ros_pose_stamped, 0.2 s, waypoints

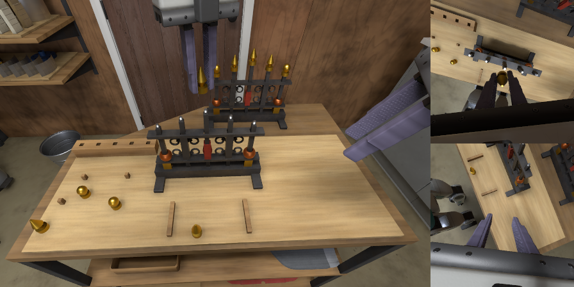R 374 -255 292, 17 29 -94, 86 -51 0, 47. L 524 4 322, 0 0 -100, 42 -91 0, 25. Base. Head -3 46. Camera 150 -5 531, 69 -4 -72, -5 -100 0
right_pose: {position: {x: 0.3738, y: -0.2549, z: 0.2916}, orientation: {x: -0.855, y: -0.489, z: -0.149, w: 0.085}}
right_gripper: {position: 0.0474}
left_pose: {position: {x: 0.5244, y: 0.0043, z: 0.3223}, orientation: {x: -0.977, y: -0.215, z: -0.001, w: 0.001}}
left_gripper: {position: 0.0247}
base: {forward: 0.0000, left: 0.0000, turn_left: 0.000}
head: {pan: -0.053, tilt: 0.801}

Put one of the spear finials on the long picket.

right_pose: {position: {x: 0.3737, y: -0.2544, z: 0.2918}, orientation: {x: -0.855, y: -0.488, z: -0.149, w: 0.086}}
left_pose: {position: {x: 0.5281, y: -0.0019, z: 0.3203}, orientation: {x: -0.968, y: -0.253, z: -0.001, w: 0.001}}
left_gripper: {position: 0.0003}
base: {forward: -0.0002, left: 0.0000, turn_left: 0.000}
head: {pan: -0.050, tilt: 0.801}
